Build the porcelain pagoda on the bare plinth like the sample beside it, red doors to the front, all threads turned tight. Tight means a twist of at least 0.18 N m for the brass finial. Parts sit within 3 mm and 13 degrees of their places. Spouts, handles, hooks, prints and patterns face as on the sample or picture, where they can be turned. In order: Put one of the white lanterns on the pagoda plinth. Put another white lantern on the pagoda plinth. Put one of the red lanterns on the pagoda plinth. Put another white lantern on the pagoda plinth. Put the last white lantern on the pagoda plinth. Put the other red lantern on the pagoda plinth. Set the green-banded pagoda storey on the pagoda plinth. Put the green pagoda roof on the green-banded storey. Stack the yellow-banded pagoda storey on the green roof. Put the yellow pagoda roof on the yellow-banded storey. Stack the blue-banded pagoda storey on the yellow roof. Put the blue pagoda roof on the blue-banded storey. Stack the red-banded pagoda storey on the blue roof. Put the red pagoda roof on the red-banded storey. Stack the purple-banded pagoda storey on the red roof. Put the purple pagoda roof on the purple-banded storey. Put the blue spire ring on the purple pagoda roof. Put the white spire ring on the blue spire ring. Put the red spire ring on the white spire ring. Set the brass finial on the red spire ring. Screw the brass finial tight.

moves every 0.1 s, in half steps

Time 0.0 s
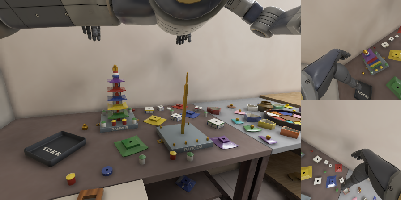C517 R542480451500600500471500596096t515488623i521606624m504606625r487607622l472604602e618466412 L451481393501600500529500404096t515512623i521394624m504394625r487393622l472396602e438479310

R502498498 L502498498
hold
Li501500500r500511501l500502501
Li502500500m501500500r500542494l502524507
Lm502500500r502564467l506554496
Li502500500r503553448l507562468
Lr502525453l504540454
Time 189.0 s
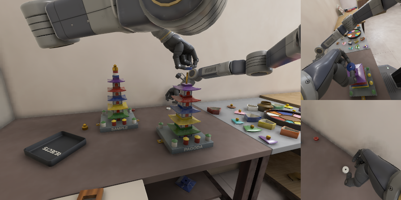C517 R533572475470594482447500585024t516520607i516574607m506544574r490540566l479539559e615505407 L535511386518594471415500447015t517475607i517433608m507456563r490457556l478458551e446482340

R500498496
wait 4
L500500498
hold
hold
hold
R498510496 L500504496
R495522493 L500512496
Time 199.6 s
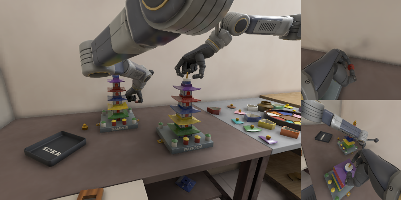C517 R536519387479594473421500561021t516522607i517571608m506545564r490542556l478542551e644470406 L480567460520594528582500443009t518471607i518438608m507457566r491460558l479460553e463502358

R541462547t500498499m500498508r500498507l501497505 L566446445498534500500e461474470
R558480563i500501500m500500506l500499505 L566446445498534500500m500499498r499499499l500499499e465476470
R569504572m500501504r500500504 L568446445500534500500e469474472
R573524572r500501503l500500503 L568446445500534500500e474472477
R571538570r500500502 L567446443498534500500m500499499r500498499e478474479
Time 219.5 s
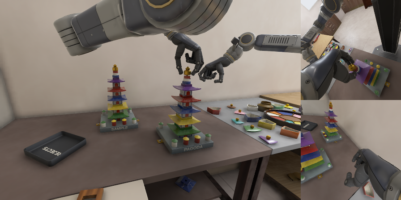C517 R573530426479594473421500561024t516520606i517574607m506544574r490541566l478539559e671490384 L535512386500600500404500528029t515475624i523431626m506431625r490459565l479461559e452485351

L498498496500408500500
L500498498500406500500e464464444
L500498498500406498500
L500498496500410498500e487434470
L502498496500412498500
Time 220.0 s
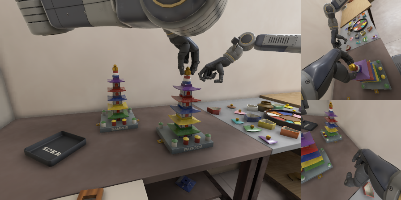C517 R572530426479594473421500561024t516520606i517574607m506544574r490541566l478539559e671489385 L534512386499600500423500436029t515475624i523431626m506431625r490459565l479461559e444474338

L502500498500418498500t500496500i500506500m500505500
L502498500500430498500e522466535
L500498500500446498500i500506500m500505500
L500498498500464500500t500496501i500501500m500505500
L500500496500482500500t500501500m500505500
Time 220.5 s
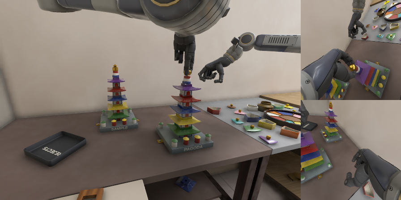C517 R573530426479594473421500561024t516520606i517574607m506544574r490541566l478539559e671489385 L535512386500600500471500404021t515472624i524436626m506437626r490459565l479461559e449462344

L498500498500498500500m500505500
L498500498498510500500t501493498i499506498m500503498
L498500496498524500500t501487497i499509498m500505497r500500497l500500498
L500500496500542500500t501485496m500506496l501500497
L500500496500564500500t501485496i499509497
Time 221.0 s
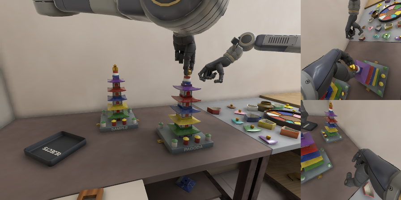C517 R573530426479594473421500561024t516520606i517574607m506544574r490541566l478539559e671489385 L535512386500600500456500410018t515471624i524437626m506439625r490459563l479461558e447467341

L498500496500578500500i499509497m500507497r500500497l501499497
L498500496502584500500t501485496i498510497
L500500498502588500500t501482494i498512496m499509496r500500497l500500498
L500500498500592500500t501481494i498513496m499510496r500500497l500500498
L498500498500592502500l500500498e531534550
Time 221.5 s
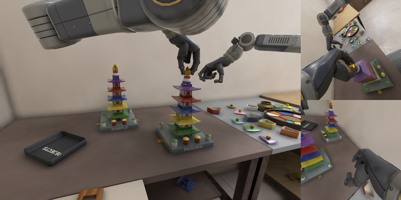C517 R573530426479594473421500561024t516520606i517574607m506544574r490541566l478539559e671489385 L535512386500600500405500470017t515470624i524438626m506439625r490459559l479460554e447484342

L498500498502592502500r500499497l500499498
L498500496502594500500e540506559
L498500496500594500500e547490564
L498500498500590502500t502484495i498509497m500508497l500499499e550484562
L498500498500564500500t501494499i499503499m500503499l500500499
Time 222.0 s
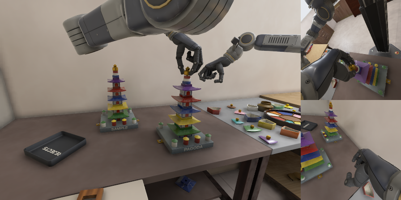C517 R573530426479594473421500561024t516520606i517574607m506544574r490541566l478539559e671489385 L535512386500600500416500554016t514470624i525438626m505439625r491459557l479459552e458485359

L498500498502534500500t500501500i500499500m500499500r500500501l500500501
L498500496502514500500t500502500i500498500m500498500l500501501
Lt500503500i500497500m500497500
Lt500504500i500496500m500496500
L498500498t500504500i500495500m500495500r500500502l501501502
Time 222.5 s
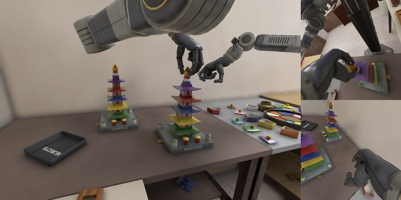C517 R573530426479594473421500561024t516520606i517574607m506544574r490541566l478539559e671489385 L535512386500600500425500567024t515473624i525434626m505435625r491459558l478460552e461485362

Lt500502500i499497500m501496500r500500504l501501504
Lr500501503l500501503
L500498498500498500500l500500502
L500498498500492500500r499500502l500500502
L500498498500470500500r499500502
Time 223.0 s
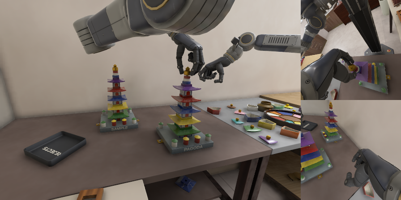C517 R573530426479594473421500561024t516520606i517574607m506544574r490541566l478539559e671489385 L535512386500600500424500565029t515476624i524431626m506431625r490459561l478461556e461485361

L498500498500430500500e457502453
L496500498500402500500r500500502l500500502
L496498496502394498500r500500502e440488421
L500498496502394498500r500500502
L500498496500398498500r500500502l501500501e461454437
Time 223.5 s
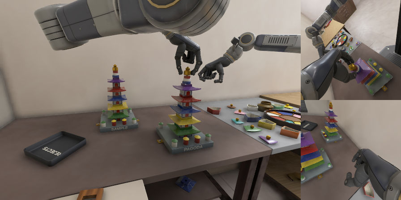C517 R572530426479594473421500561024t516520606i517574607m506544574r490541566l478539559e671490385 L534512386499600500400500495029t515475624i524431626m506431625r490459564l478461559e447482344

L500498498500404498500
L500498498500410498500
L502500496500416498500t500499500i500502500m500501500
L502500496498426498500t500495500i500506500m500505500e515444514
L500498498498436498500i500506500e519472530
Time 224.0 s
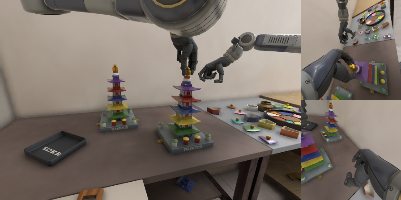C517 R572530426479594473421500561024t516520606i517574607m506544574r490541566l478539559e671490385 L535512386500600500439500421028t515475624i524432626m506432625r490459566l479461560e446465338

L500498500500452500500t500495500i500507500m500505500
L500500498500472500500t500496500i500502500m500505500
Lt501500500m500505500
L500500498500502500500t501499500i499504499m500501500
L500500498500516500500t502490498i499508498m500504498r500500499l500500499
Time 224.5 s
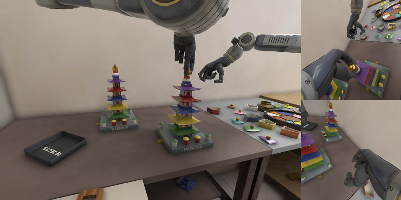C517 R573530426479594473421500561024t516520606i517574607m506544574r490541566l478539559e671489385 L535512386500600500465500406020t514472625i524437626m506437626r490459566l479461560e448462342

L498500496500530500500t502483495i498510497m500506496r500500497l500500497
L498500496500550500500l501500497
L498500498500570500500i498510497m500506497r500500497
L498498498500582500500t501484495m499507497r500500497l501499497
L498500498502590500500t501483494i498512496m499508497
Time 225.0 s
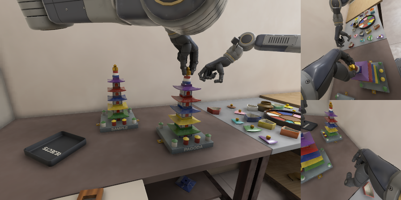C517 R573530426479594473421500561024t516520606i517574607m506544574r490541566l478539559e671489385 L535512386500600499427500431017t515470624i524438626m506438625r490459563l479461557e444475338

L500500498502594500500t501481494i498513496m499509497r500500497
L500500498502594502500t501480493i498514495m500509496r500499497l500500498e529536549
L500500498500592502500l500500498
L498500498500592502500r500499497l500500498
L498500498502594500500i497512496l500499498e549494566
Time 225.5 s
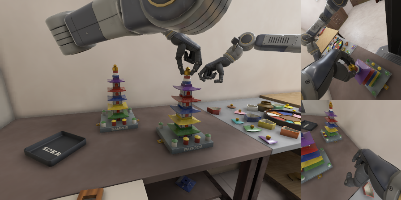C517 R573530426479594473421500561024t516520606i517574607m506544574r490541566l478539559e671489385 L535512386500600499401500512016t514470624i525439626m506438625r490459558l479460553e453486352

L498500498502594500500
L498500498502578500500t501488497i498507498m500505498e548486554
L498500498500548500500t500499500i500501500m500501500r500500501l500501501
L498500498500522500500t500501500i500499500m500499500l500501501
L498500498t500502500i500498500m500497500
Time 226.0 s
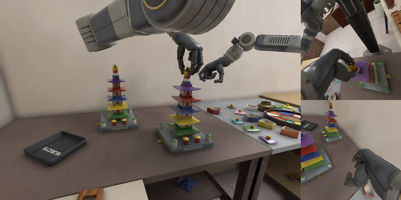C517 R573530426479594473421500561024t516520606i517574607m506544574r490541566l478539559e671489385 L535512386501600500430501572019t514472624i525438626m506437625r490458558l478460552e462483363

L498500498502502502500t500503500i500497500m500496500
Lt500504500i500493499m500495500r500501502l501500502
L500500498500500500500i499494499m500495500l500500502
Lt501501500i499496499m500498500r500502503l501501505
L498498496500496500500i499499500r500502503l500501504
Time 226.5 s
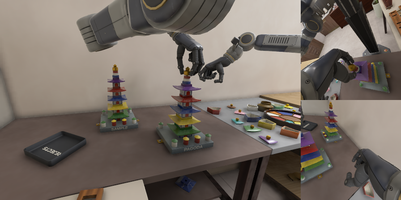C517 R573530426479594473421500561024t516520606i517574607m506544574r490541566l478539559e671489385 L535512386500600500431500572030t514475624i524430625m506431625r490460560l478460555e463483363

L498498496500492500500r500502503l500500504
L498500498500472500500r500500502l500500502
L500500498500436500500i500501500r500500502l500500502e455504455
L498498498502410500500
L496498496502404500500r500500502e443494429
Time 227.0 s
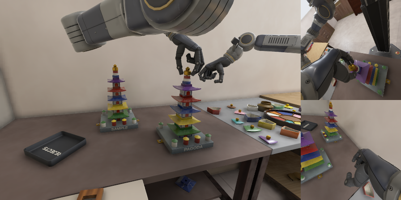C517 R573530426479594473421500561024t516520606i517574607m506544574r490541566l478539559e671490385 L535512387499600500407499536029t515475624i524431625m506431625r490461564l478461559e455484355

L498498496500402498500r500499501
L500498498500402498500e457472433
L500498498500404498500r500499501
L500498498500410498500e481436456
L502500496500418498500t500495500i500505500m500504500
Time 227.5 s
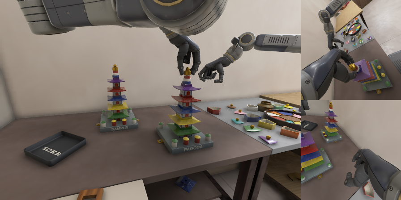C517 R572530426479594473421500561024t516520606i517574607m506544574r490541566l478539559e671489385 L535512386500600500414500448028t515475624i524431625m506431625r491460565l478461559e444473338

L502498496500430498500
L500498498500444498500t500495500i500505500m500505500e510462505
L500498498500462500500t500501500i500505500m500505500e508490515
L500498498500480500500t500501500i499500500
L500500498500496500500t501494498i499502499m500501499
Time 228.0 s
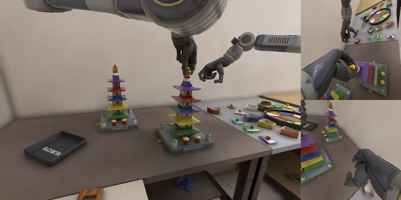C517 R573530426479594473421500561024t516520606i517574607m506544574r490541566l478539559e671490385 L535512386500600500446500416021t515473625i524437626m506437626r491460566l478461559e446464338

L500500496500508500500t502485496i499505498m500503498r500499498l501499498
L500500496500524500500t502477493i499510497m500506497r500500497
L500500498500540500500t502478493m500508496l501499497e491528491
L500500498498562500500i498510497m500509497r499500497
L500500500500578500500i498510497r500500497l500500498
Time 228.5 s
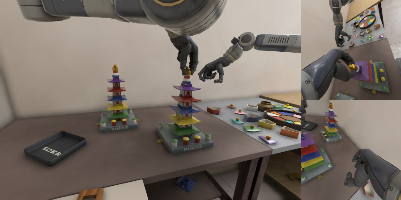C517 R572530426479594473421500561024t516520606i517574607m506544574r490541566l478539559e671490385 L535512386500600500423500436017t515469624i524437625m506437625r490460563l479460557e444471337

L500500500500588500500i498511497l500500498
L500500498500596502500r500500497l500500498e527546551
L500500498502600502500
L500500498502600500500m500509496r500499497l500499498
L500500498500598500500e554508572
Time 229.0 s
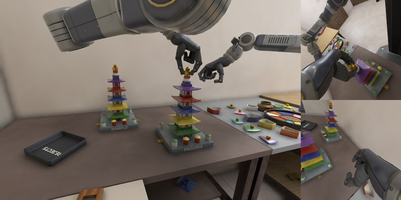C517 R573530426479594473421500561024t516520606i517574607m506544574r490541566l478539559e671489385 L535512386500600500402500521017t515469624i524437625m506437625r490460559l479460554e452484351

L500500496500596500500t501483495i498509497m500508497
L500500496502572500500t500493498i499504499m500503499r500501500
L500500496502540500500t500501500i500499500m500499500r500501501l500501501
L498500496502516502500t500501500i500498500m500498500e511492511
L498500498500504502500t500502500i500496500m500496500
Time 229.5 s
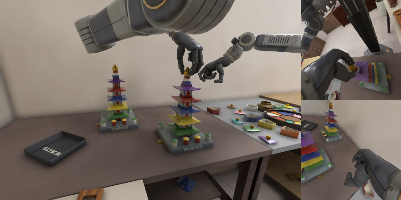C517 R573530426479594473421500561024t516520606i517574607m506544574r490541566l478539559e671489384 L535512386500600500428500569021t515472624i524436625m506436625r491460558l478460553e462484362

L498500498t500503500i500496500m500496500
hold
Li500497500m500498500r500500501l500500501
L498500498500494500500i500499500r500500502l500500502
L498500498500486500500m500499500r499499504
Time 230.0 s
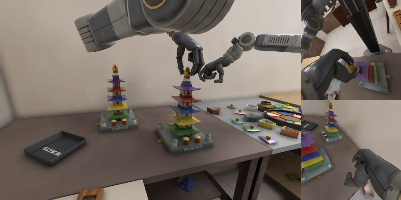C517 R573530426479594473421500561024t516520606i517574607m506544574r490541566l478539559e671489384 L535512386500600500427500569028t515475624i524431625m506432625r491460559l478460554e462484362

L498500498502458500500r499499504e471504471
L500500498502424500500r500500504l500500502e450500446
L498498496500406498500r500501503
L498498496500402498500r500500502e444490425
L498498498500402500500r500500502l500500502
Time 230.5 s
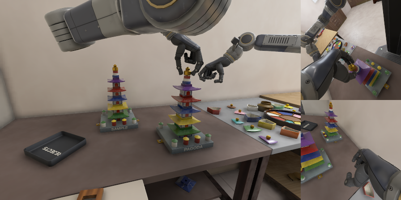C517 R572530426479594473421500561024t516520606i517574607m506544574r490541566l478539559e671490385 L535512386500600500400500506028t515475624i524431625m506431625r490460565l478460557e450483348

L500498498500402500500e462458440
L502498498500406498500l501500501
L500498496500412498500l501501501e490432467
L500498496500422498500t500495500i500505500m500505500
L500500496500434498500e508456503
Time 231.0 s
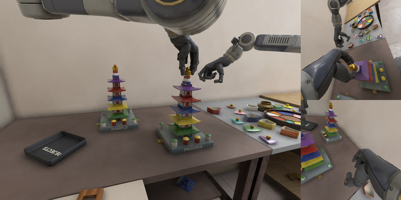C517 R572530426479594473421500561024t516520606i517574607m506544574r490541566l478539559e671489385 L535512386500600500430500429027t515474624i524432625m506432625r490460566l479461559e444467336

L502498498500452498500i500505500e510486517
L502498500500470500500t500496500i500501500m500505500
Lt502493498i499503499m500503499r500500499
L500500498500500500500t503484495i499506498m500506497r500500497l500500498
L500500496500514500500i499507498l501500497
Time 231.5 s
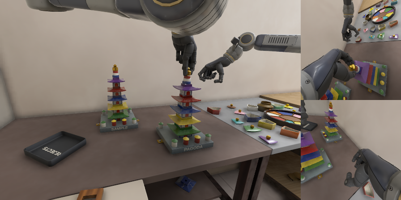C517 R572530426479594473421500561024t516520606i517574607m506544574r490541566l478539559e671490385 L535512386500600500449500414019t514471624i524436625m506437625r490460565l479461559e446464339

L500498498500530500500r500500497
L500498498500550500500t502485496i499508498m499506498r500500497l501499497
L500498498500570500500r500500497
Re498502502 L500500498500582500500r500500497l500500498e503550512
L500500498500592500500r500500497l500500498
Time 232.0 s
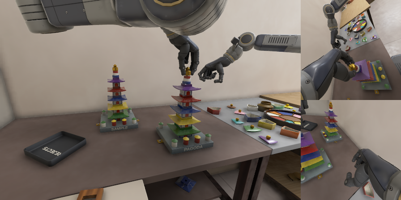C517 R572530426479594473421500561024t516520606i517574607m506544574r490541566l478539559e671490385 L535512386500600500413500451018t515470624i524436625m506437625r490460561l479460555e445476338

L502500496500600500500t501484495i498510497m500506498l500500498
L502500496500604500500t500486496i498509497m501505498r500499497l500499498e543534569
L500500496502608502500t501485495m501506498l500499498
L500500496502608502500t501486496m500505498e562506579
L500500496500604500500t501489497i499507498m500505498e564492573
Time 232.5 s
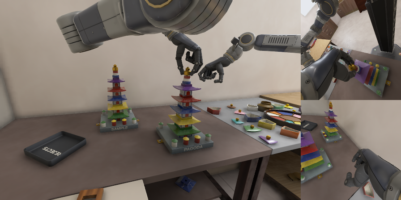C517 R573530426479594473421500561024t516520606i517574607m506544574r490541566l478539559e671490384 L535512387500600500411500546018t515470624i523436625m506437625r491459557l479459552e457484357

L498500496500574500500t500495499i500502500m500502500
L498500496500538500500t500501500i500499500m500499500r500500501l500500501
L498500496502514502500t500501500i500498500m500497500
Lt500502500i500496500m500496500
Lt500502500i500496500m500496500
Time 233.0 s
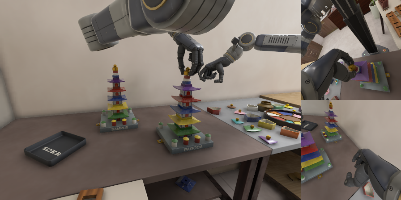C517 R573530426479594473421500561024t516520606i517574607m506544574r490541566l478539559e671490384 L535512386500600500434500575023t515473624i523434625m506435625r491459558l478459552e464483364

hold
L498498498
Lt500501500r500500502l501501502
Lt500501500m500499500r500500504l501502503
L498498500l501502503
Ll500502503
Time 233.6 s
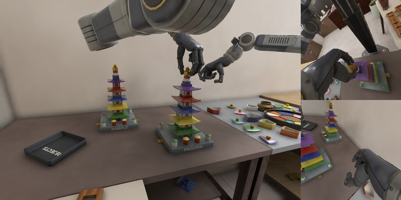C517 R573530426479594473421500561024t516520606i517574607m506544574r490541566l478539559e671490385 L535512386500600500434500575028t515474624i523431625m506432625r491460561l479461555e463483364

L498500498r499500502l500500502
Ll500500502
Lr500500502
L500498496500498500500r500500502l500500502
L500498496500492500500r500500502
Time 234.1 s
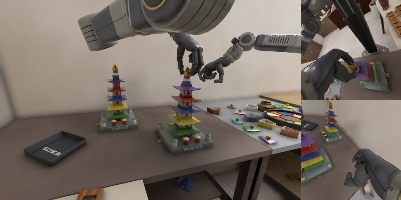C517 R573530426479594473421500561024t516520606i517574607m506544574r490541566l478539559e671490385 L535512386500600500433500574028t515475624i523431625m506431625r490460564l479461558e463483364

L500500498500472498500r500500502
L498500498500436498500e455506455
L498500496500412500500
L498498496500404500500e443496431
L498498496500402498500
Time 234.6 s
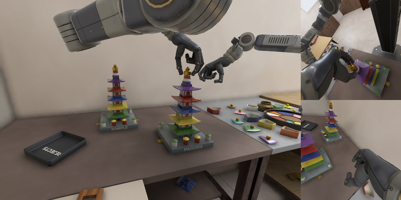C517 R572530426479594473421500561024t516520606i517574607m506544574r490541566l478539559e671490384 L535512386500600500403500522028t515475624i523431625m506431625r490460566l479461559e452483351

L498498498500402498500e454474428
L500498498500404500500
L500498496500408500500
L502498496500414498500t500495500i500505500m500504500e491430469
L502498498500428498500
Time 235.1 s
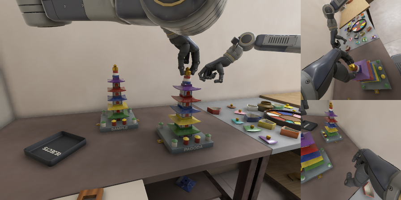C517 R572530426479594473421500561024t516520606i517574607m506544574r490541566l478539559e671490385 L535512386500600500421500438027t515474624i523432625m506432625r490460566l479461559e444470337

L500500498500444498500t500495500i500505500m500504500e508464503
L500500498500464498500t500495500i500501500m500504500e507494511
L500498498500484500500t501500500m500504501e503506510
L500498498500498500500m500505500
L500500498500510500500t501493498i500505499m500502499
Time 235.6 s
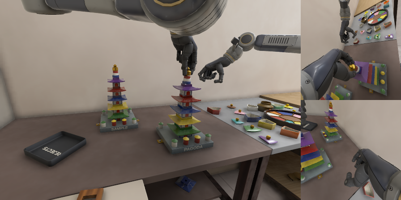C517 R572530426479594473421500561024t516520606i517574607m506544574r490541566l478539559e671490385 L535512386500600500442500419021t514472625i524435626m506437626r490460566l479461559e445466338

L500500498500524500500t502483495i499508498m500505497r500500497l500499498
L500500496500542500500t502482495i499508498l501499497e495522493
L498500498500562500500
L500500498500578500500i499508498m500506498r500500497l501499498
L500500498500590502500t500485495m500506497r500500497l500500498
